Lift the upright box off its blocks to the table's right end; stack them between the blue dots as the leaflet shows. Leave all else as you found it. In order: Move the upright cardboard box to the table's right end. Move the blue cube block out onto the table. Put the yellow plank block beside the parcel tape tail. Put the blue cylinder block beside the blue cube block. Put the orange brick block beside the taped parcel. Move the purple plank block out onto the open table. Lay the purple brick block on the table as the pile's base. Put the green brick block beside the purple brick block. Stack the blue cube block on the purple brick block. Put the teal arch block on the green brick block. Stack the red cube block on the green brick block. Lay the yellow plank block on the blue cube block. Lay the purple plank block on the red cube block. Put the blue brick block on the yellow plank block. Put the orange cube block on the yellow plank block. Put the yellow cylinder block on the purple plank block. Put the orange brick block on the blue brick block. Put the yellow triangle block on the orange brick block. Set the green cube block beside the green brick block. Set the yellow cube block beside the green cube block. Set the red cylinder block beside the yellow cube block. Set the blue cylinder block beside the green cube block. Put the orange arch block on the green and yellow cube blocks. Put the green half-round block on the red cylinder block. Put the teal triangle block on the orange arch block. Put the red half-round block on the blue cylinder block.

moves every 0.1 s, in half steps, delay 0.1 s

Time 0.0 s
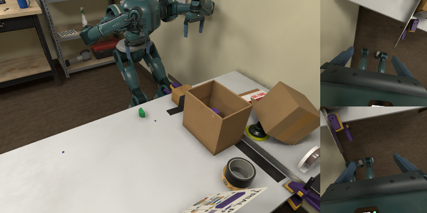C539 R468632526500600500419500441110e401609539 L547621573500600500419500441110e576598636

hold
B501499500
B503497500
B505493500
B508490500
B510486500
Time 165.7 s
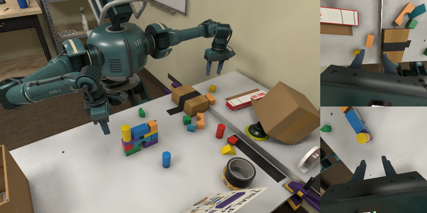C539 R447635387506599514510513401046e372604395 L566646491498600499404497471049e566610566

R443486449516570501500 L503596509
R442484447516570501500 L501574503501500498500
R443484446516568501500 L500548500
R446484448514566500500 L500522500
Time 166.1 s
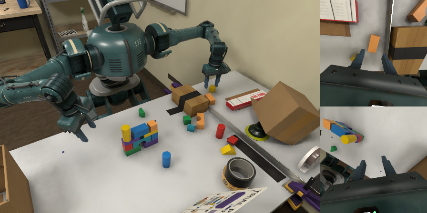C539 R435632375515597520461524411046e364605399 L567664493500600501404500472049e565611568

R453486455514560500500
R462490467510546500500
R477494477506528499500
R489498488502512501500
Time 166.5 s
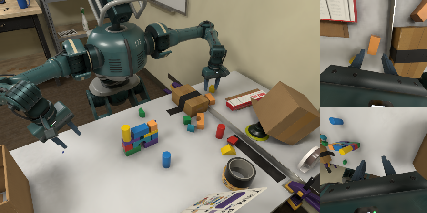C539 R426630367524595521431532435046e360605401 L567666493500600501404500472049e564611568

hold
R500500500500500500500
hold
hold
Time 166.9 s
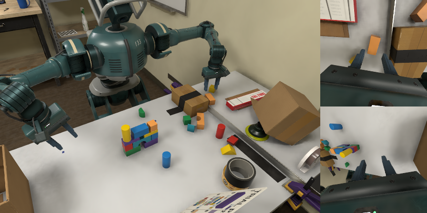C539 R425629366524595521429532437046e360605401 L567666493500600501404500472049e564611568

L503526499
L503552499
L503564499
L503560499
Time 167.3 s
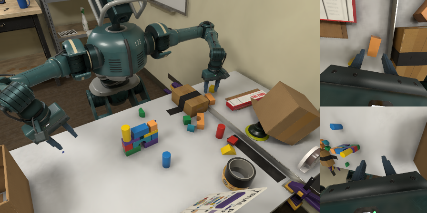C539 R425629366524595521429532437046e360605401 L567673493500600501404500472049e565611567

L500550500
L500538500
L500520500
hold
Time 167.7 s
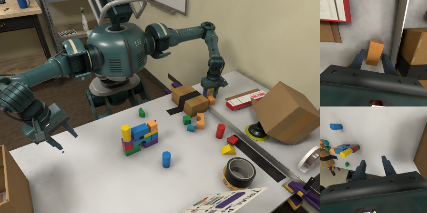C539 R425629366524595521429532437046e360605401 L567682493500600501404500472049e565612566

hold
hold
L500500500500500500460
L500500500500500500460
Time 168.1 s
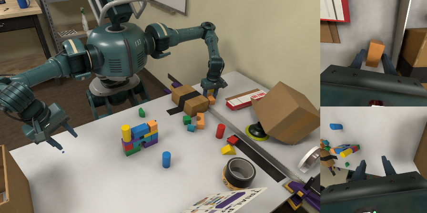C539 R425629366524595521429532437046e360605401 L567683493500600501404500472045e566612566

L500500500500500500460
L500500500500500500463
hold
hold
L500490500
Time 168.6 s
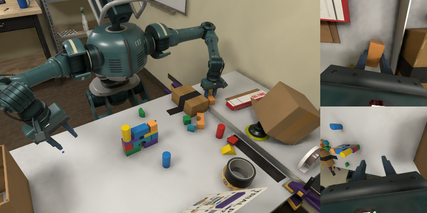C539 R425629366524595521429532437046e360605401 L567683493500600501404500472033e566612566

L500470500
L497442498500504500500
L493412495500508500500
L487390491500512500500
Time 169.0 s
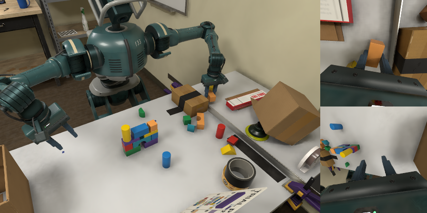C539 R426629366524595521429532437046e360605401 L567671492500600500403500475033e565611568

L480378486500518500500
L465382473501524498500
L449392458501528498500
L433418439503532499500e535458410
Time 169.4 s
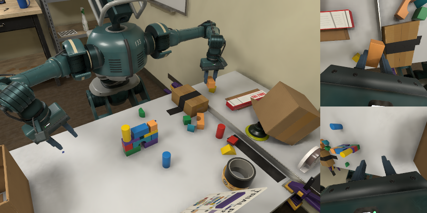C539 R425629366524595521429532437046e360605401 L560647487501600500401501490033e569608560

Re499492502 L417444423502534501500e535446393
R500500500 L409468413500534500500e528450378
L404488410500534500500e519460367
L404498407501534503500e506464361
